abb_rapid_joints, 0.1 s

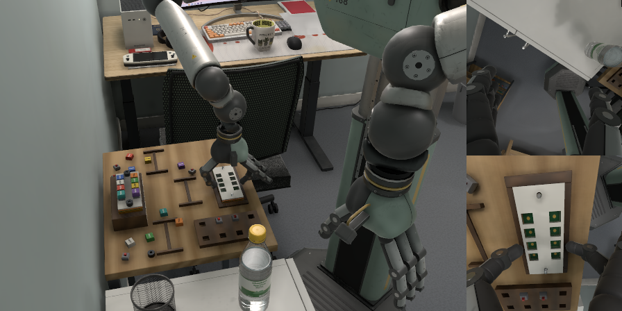R joints 64 41 -108 116 -66 -33 9, 334 -180 841, 0 -1 -100, -89 46 -1, 58, tips 0 -38 136, 23 102 130, 0 37 138, -23 102 129. L joints -51 133 38 114 -61 15 -120, 484 309 1095, 0 0 -100, 0 -100 0, 126, tips 0 76 145, 23 -74 147, 0 -74 147, -23 -74 147. Torso joints 872. Camera 935 525 1629, -53 -60 -60, -76 65 1
T_ROB_R: MoveAbsJ [64.3,41.2,-107.9,116.0,-66.2,-33.0,8.6], vmax, fine, tool0;
T_ROB_R: g_MoveTo 58.1;
T_ROB_R: Set_thumb [0.0,-38.5,136.1];
T_ROB_R: Set_index [23.0,101.9,129.8];
T_ROB_R: Set_middle [0.0,37.3,137.6];
T_ROB_R: Set_ring [-23.0,102.4,129.4];
T_ROB_L: MoveAbsJ [-50.6,133.3,38.4,114.2,-60.8,15.4,-120.5], vmax, fine, tool0;
T_ROB_L: g_MoveTo 126.1;
T_ROB_L: Set_thumb [0.0,75.7,144.9];
T_ROB_L: Set_index [23.0,-74.1,146.5];
T_ROB_L: Set_middle [0.0,-74.1,146.5];
T_ROB_L: Set_ring [-23.0,-74.1,146.5];
Set_torso [871.7];

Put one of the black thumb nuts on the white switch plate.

T_ROB_R: MoveAbsJ [66.0,41.6,-107.0,118.7,-69.1,-31.9,11.7], vmax, fine, tool0;
T_ROB_R: g_MoveTo 57.8;
T_ROB_R: Set_thumb [0.0,-38.1,136.0];
T_ROB_R: Set_index [23.0,102.0,129.8];
T_ROB_R: Set_middle [0.0,37.0,137.6];
T_ROB_R: Set_ring [-23.0,102.5,128.9];
